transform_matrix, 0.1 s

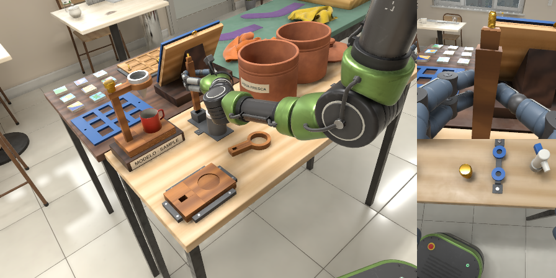R 424 -175 173, 43 25 -87, 50 -87 0, 126, tips 0 -75 146, 12 74 147, -12 74 147. L 637 400 176, 92 37 -11, 37 -93 -1, 15, tips 0 15 144, 12 -17 146, -12 -17 146. Camera -232 554 628, 77 -15 -63, -29 -95 -12
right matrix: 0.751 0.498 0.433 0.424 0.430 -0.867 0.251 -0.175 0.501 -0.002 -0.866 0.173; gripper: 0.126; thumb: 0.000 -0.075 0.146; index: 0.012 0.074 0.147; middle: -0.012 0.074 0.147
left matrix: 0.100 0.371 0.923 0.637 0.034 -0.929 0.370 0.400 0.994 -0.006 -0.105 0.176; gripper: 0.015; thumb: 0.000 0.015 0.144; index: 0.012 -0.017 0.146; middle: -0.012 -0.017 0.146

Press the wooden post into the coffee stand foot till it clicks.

right matrix: 0.751 0.498 0.433 0.424 0.430 -0.867 0.251 -0.175 0.501 -0.002 -0.866 0.172
left matrix: 0.100 0.384 0.918 0.597 0.035 -0.923 0.383 0.421 0.994 -0.006 -0.106 0.196; gripper: 0.000; thumb: 0.000 0.001 0.138; index: 0.012 -0.005 0.142; middle: -0.012 -0.005 0.142
